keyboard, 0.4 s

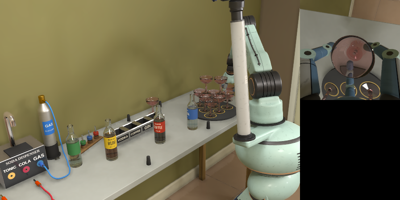R 484 700 1975, -4 91 41, 40 39 -83, 62, tips 0 -44 147, 37 22 147, -25 14 147. Base. Camera 776, -2 35 94, 100 6 0

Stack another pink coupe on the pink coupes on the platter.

> r3 s1 x19 thumb 0 4 0 index -3 -4 -1 middle 4 -2 0
